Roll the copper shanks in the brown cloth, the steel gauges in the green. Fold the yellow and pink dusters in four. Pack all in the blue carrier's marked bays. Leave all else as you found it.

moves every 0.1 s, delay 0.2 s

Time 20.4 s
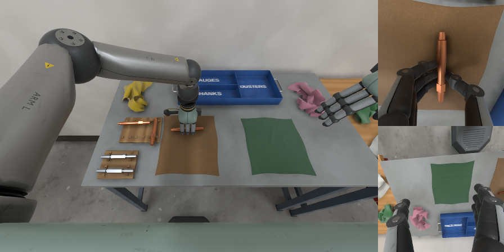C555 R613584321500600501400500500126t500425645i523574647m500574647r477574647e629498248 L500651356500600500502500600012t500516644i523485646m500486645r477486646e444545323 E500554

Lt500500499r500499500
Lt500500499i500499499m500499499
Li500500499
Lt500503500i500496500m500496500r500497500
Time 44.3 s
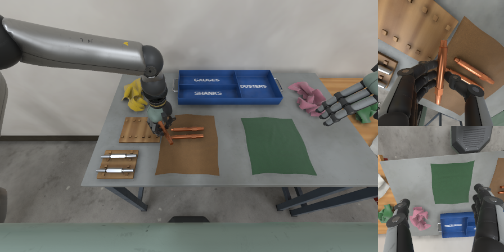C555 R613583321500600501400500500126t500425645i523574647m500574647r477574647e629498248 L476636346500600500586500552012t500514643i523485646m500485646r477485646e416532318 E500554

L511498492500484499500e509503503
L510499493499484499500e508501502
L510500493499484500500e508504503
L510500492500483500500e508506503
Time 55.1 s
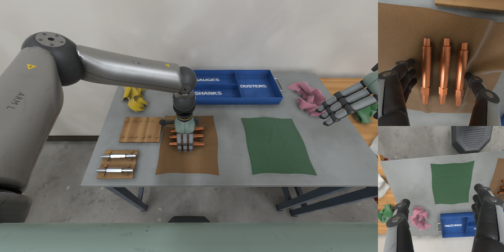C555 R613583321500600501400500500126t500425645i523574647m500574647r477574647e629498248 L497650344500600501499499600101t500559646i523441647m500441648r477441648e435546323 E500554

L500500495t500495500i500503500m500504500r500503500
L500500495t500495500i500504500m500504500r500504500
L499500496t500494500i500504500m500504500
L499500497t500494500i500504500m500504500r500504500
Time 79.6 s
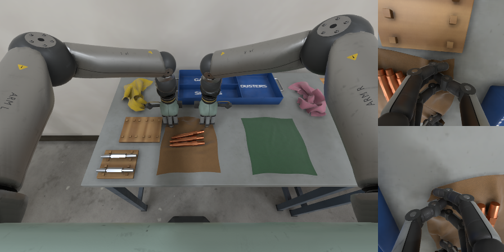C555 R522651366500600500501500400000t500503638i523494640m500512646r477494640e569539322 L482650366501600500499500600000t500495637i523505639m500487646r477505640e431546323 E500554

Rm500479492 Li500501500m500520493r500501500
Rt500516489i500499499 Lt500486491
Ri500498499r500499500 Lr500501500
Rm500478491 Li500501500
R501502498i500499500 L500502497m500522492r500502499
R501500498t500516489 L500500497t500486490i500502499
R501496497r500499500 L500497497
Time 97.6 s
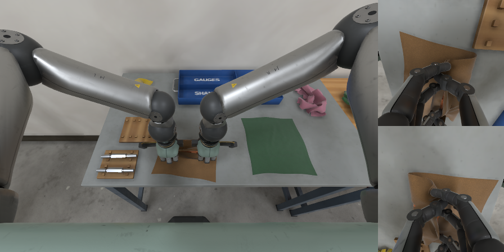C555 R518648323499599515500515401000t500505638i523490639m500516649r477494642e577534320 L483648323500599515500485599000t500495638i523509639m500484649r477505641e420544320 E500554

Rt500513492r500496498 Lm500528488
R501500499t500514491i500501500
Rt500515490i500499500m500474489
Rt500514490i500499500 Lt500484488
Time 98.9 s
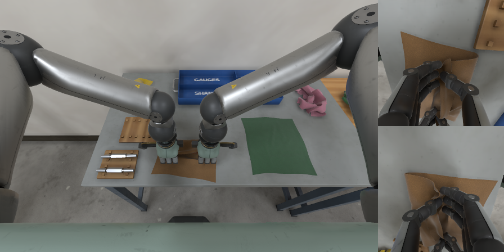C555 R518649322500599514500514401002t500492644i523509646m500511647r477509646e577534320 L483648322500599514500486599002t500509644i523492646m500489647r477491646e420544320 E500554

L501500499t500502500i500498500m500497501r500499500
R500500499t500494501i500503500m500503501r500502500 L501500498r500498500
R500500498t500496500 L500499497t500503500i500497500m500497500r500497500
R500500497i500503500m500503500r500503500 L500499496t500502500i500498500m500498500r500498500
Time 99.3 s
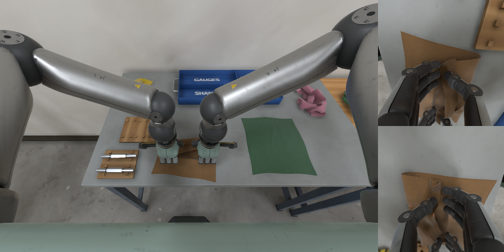C555 R518649323500599515500515401011t500482646i523511646m500511646r477511646e577534320 L483648322500599514499486599007t500515645i523490647m500490646r477489647e420544320 E500554

R500500496 L500500496t500503500i500497500m500497500r500497500
R500500496i500502500m500503500r500503500 L500500496t500500499r500498500
R500500496t500501499i500502500 L500500496t500501500i500497500m500497500r500497500
R500500495t500502499i500503500m500503500r500503500 L500499495t500499500i500498500r500499500
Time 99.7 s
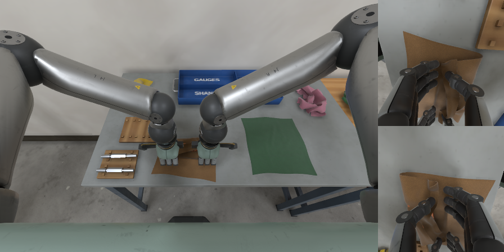C555 R518649322500599515500515401017t500479646i523514646m500514646r477514646e577534320 L483648321500599514500486599013t500517645i523487647m500487646r477487647e420544320 E500554

R501499495 L500499495t500502500i500497500m500497500r500497500
R501499495i500502500m500503500r500502500 L500499495t500501500i500499500m500499500r500499500
R501499494t500499500i500503500m500503500r500503500 L500499494t500503500i500496500m500497500r500496500
R501498493t500499500i500502500m500502500r500502500 L500498493t500501500i500499500m500499500r500499500
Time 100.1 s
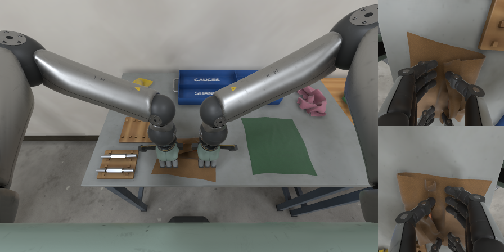C555 R518649320500599515500515401019t500480645i523517646m500516646r477517646e577535320 L483648320500599514499486599016t500518645i523484647m500484646r477484647e420544320 E500554

R502494492t500497500i500504500m500504500r500504500 L498495492t500504500i500496500m500496500r500496500
R504490491t500499500i500501500m500501500r500501500 L496492490t500501500i500499500m500499500r500499500
R506488492t500496500i500504500m500504500r500504500 L496489492t500504500i500496500m500496500r500496500
R506488495499500500500t500499500i500501500m500501500r500501500 L496488496499500500500t500501500i500499500m500499500r500499500
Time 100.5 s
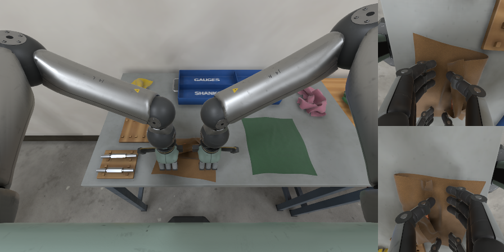C555 R519648318500599515500515401023t500479645i523520646m500519647r477520646e577534320 L483648317500599514500486599020t500520645i523482647m500482647r477482647e420544320 E500554

R506487499498500500500t500496500i500504500m500504500r500504500 L495487500t500504500i500496500m500496500r500496500
R507486501498500500500t500499500i500501500m500501500r500501500 L494487501498500500500t500501500i500499500m500499500r500499500
R507486502497500499500t500496500i500504500m500504500r500504500 L495486502497500500500t500504500i500496500m500496500r500497500
R507486502497500499500t500499500i500501500m500501500r500501500 L496485503497500500500t500501500i500499500m500499500r500499500
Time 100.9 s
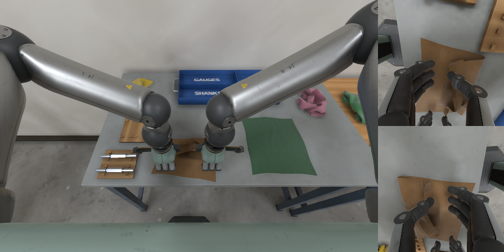C555 R521643316499599513500513401028t500477645i523522646m500522647r477522646e581530319 L481643315500599514499486599026t500523645i523479647m500479647r477479647e417541319 E500554

R505488501497500500500t500496500i500504500m500504500r500504500e508489494 L496488502497500500500t500504500i500497500m500496500r500496500
R503492500t500494500i500505500m500505500r500505500e505493496 L497492501t500506500i500494500m500494500r500494500e495493497
R502495500m500505500 L499496500499500500500t500506500m500494500r500494500
hold
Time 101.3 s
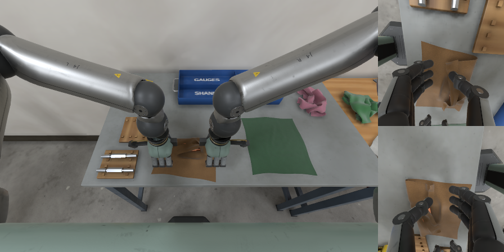C555 R524637317500600509500509400033t500474645i523525646m500525647r477525646e585525316 L479637317500600509500491600031t500525645i523476647m500476647r477476647e413537317 E500554

hold
L500499499
hold
R500496499e499497500 L500495499e500496500
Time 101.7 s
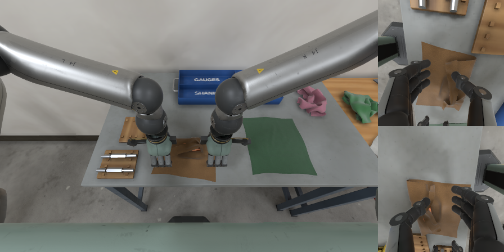C555 R525636317500600508500508400043t500469645i523529646m500530647r477529647e586525315 L479636317500600508500492600043t500531645i523471647m500470647r477470647e413535317 E500554

R500488499e499489500 L500488499e500489500
R500480499e500482500 L500481499e500482500
R500477499e500480500 L500478498e500479500
R500479499e500481501 L500478498e500480500
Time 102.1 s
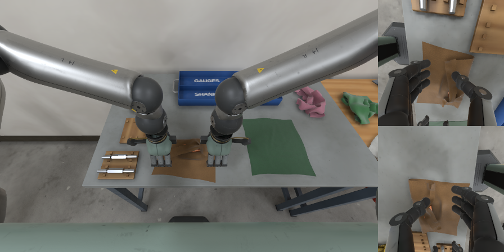C555 R525636317500600508500508400044t500468645i523530646m500530647r477530647e586525315 L479636317500600508500492600043t500531645i523470647m500470647r477470647e413536317 E500554

R500485499e499486501 L500484499e500486500
R500493499 Le500493500
hold
hold
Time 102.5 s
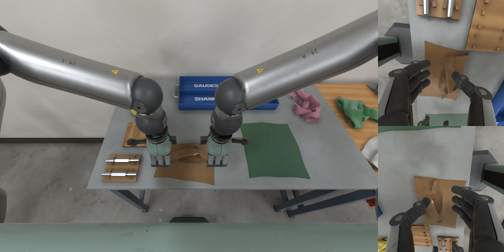C555 R525636317500600509500509400044t500468645i523530646m500530647r477530647e586525316 L478636317500600508500492600043t500531645i523470647m500470647r477470647e413536317 E500554

hold
hold
B500503500
B499513500
B497527500
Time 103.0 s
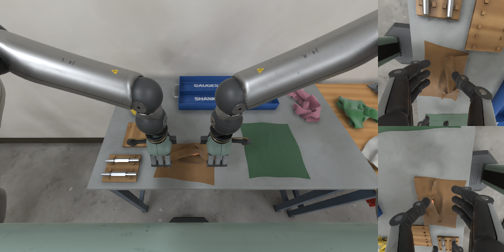C555 R525636317500600508500508400044t500468645i523530646m500530647r477530647e586524315 L478636317500600508500492600043t500531645i523470647m500470647r477470647e413535317 E500554

B496539501
R493498498500500499500 B495550501
B494556501
B494560501
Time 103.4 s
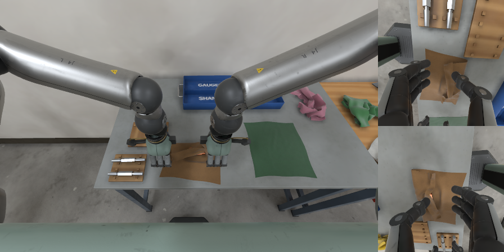C555 R523636317499600508500508400044t500468645i523530646m500530647r477530647e583524315 L477636317499600508500492600043t500531645i523470647m500470647r477470647e409535316 E500554

B494560501
B495555501
B496547501
B497537501
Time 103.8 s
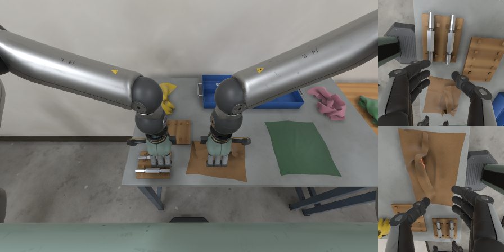C555 R525636317500600508500508400044t500468645i523530646m500530647r477530647e587524315 L479636317500600508500492600043t500531645i523470647m500470647r477470647e413535317 E500554

B497525500
B499512500
hold
hold
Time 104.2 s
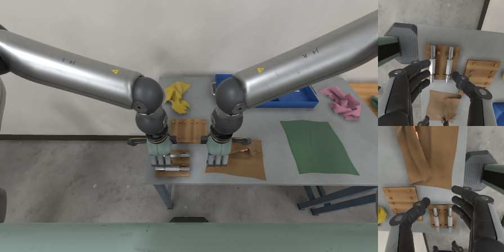C555 R526636317500600508500508400044t500468645i523530646m500530647r477530647e589524315 L480636317501600508500492600043t500531645i523470647m500470647r477470647e415535317 E500554

hold
hold
hold
hold
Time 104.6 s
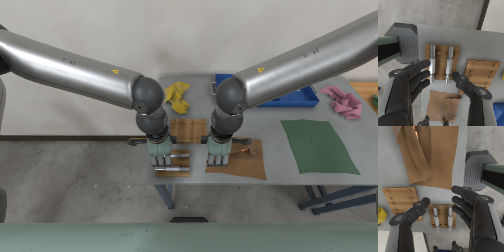C555 R525636317500600508500508400044t500468645i523530646m500530647r477530647e585524315 L478636317500600508500492600043t500531645i523470647m500470647r477470647e412535317 E500554

hold
hold
R503501501t500499500i500501500m500501500r500501500
R506502503i500502500r500502500
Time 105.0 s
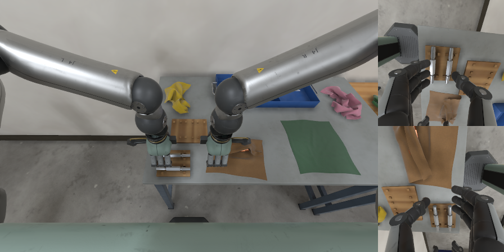C555 R525636317500600508500508400044t500468645i523530646m500530647r477530647e587524315 L479636317500600508500492600043t500531645i523470647m500470647r477470647e413535317 E500554

R510503506499500500500t500495500i500505500m500505500r500505500
R514505509t500499500i500501500m500501500r500501500
R518507511499499500500t500496500i500504500m500504500r500504500
R521508513498499500500t500499500i500501500m500501500r500501500
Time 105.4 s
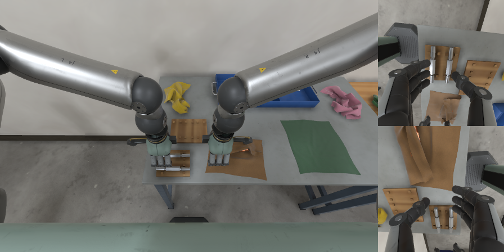C555 R527637319500600508500508400046t500467645i523531646m500531647r477531647e589525315 L478636317500600508500492600043t500531645i523470647m500470647r477470647e413535317 E500554

R522509516498499500500t500495500i500505500m500505500r500505500
R523510516498499500500t500498500i500501500m500501500r500501500
R523509516t500495500i500504500m500504500r500504500
R524509516499500500500t500498500i500501500m500501500r500501500e520515493
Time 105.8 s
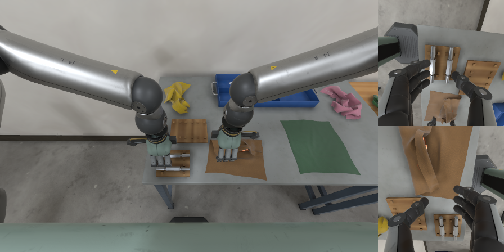C555 R536641325500600505502505400052t500465645i523534646m500534647r477534647e597528312 L478636317500600508500492600043t500531645i523470647m500470647r477470647e413535317 E500554

R523509516498499500500t500495500i500505500m500504500r500504500e517516494
R521509515498499500500t500499500i500502500m500501500r500502500
R518507513t500496500i500504500m500505500r500505500
R515506510499500500500t500499500i500501500m500502500r500502500
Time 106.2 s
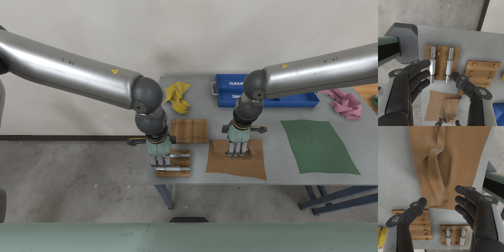C555 R547645333500600502503502400058t500461645i523537646m500537647r477537646e605533309 L478636317500600508500492600043t500531645i523470647m500470647r477470647e413535317 E500554

R510504507t500495500i500504500m500505500r500504500
R506502504t500493500i500507500m500507500r500507500
R503500501t500490500i500510500m500510500r500510500
Rm500507500
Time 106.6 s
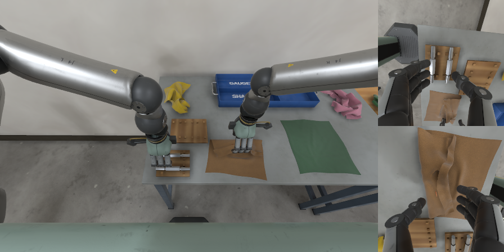C555 R553648338499600500503500400064t500459645i523540646m500540647r477540646e608535308 L478635317500600508500492600043t500531645i523470647m500470647r477470647e412535317 E500554

Rr500504500
hold
hold
hold
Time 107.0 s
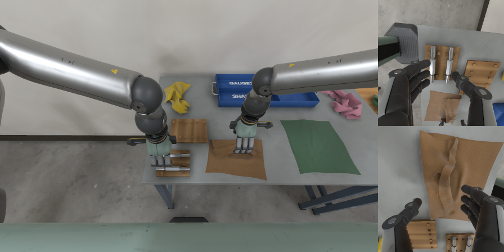C555 R554648338500600500503500400082t500449645i523550646m500549647r477550647e608535308 L478635317500600508500492600043t500531645i523470647m500470647r477470647e412535317 E500554

R499499499
hold
R499499499
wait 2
R499501502t500501500i500499500r500499500
R499502506i500498500m500499500r500498500
R499504511
R498506515t500502500
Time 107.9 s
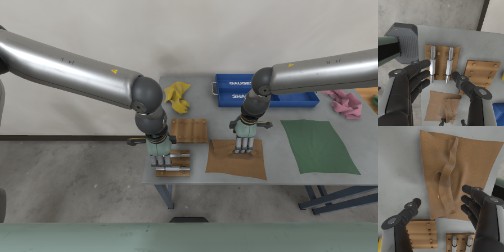C555 R554648339500600500503500400082t500449645i523550646m500549647r477550647e608536308 L478635317500600508500492600043t500531645i523470647m500470647r477470647e412535317 E500554

R498507517500499499500i500499500
R498507516t500507500i500497500m500497500r500497500
R498505512t500502500i500498500r500498500
R499503508t500504500i500497500m500497500r500497500
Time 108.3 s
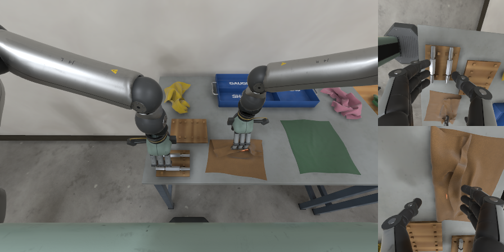C555 R553651345500600500504500400080t500451645i523548646m500549647r477548647e604538311 L478635317500600508500492600043t500531645i523470647m500470647r477470647e412535317 E500554

Rt500498500i500499500m500499500r500499500
R500499500t500499500
hold
hold
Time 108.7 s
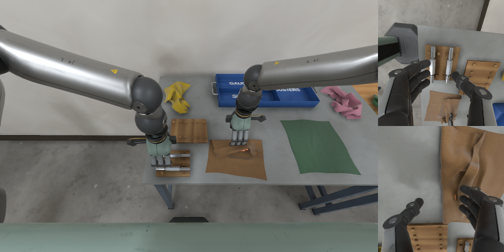C555 R553653349500600500504500400075t500454645i523545646m500546647r477546647e601539312 L478635317500600508500492600043t500531645i523470647m500470647r477470647e413535316 E500554

hold
R499501499
R499502499
R500503499
R500504499
R500504499
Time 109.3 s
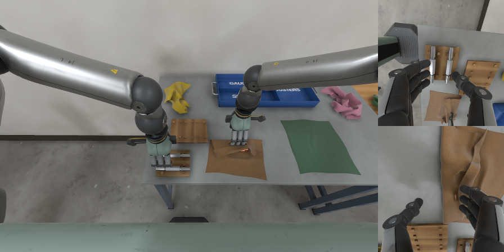C555 R553653349500600500504500400075t500453645i523546646m500546647r477546647e601539312 L478635317500600508500492600043t500531645i523470647m500470647r477470647e413535317 E500554

R500504499
R500503499
R500502499
hold
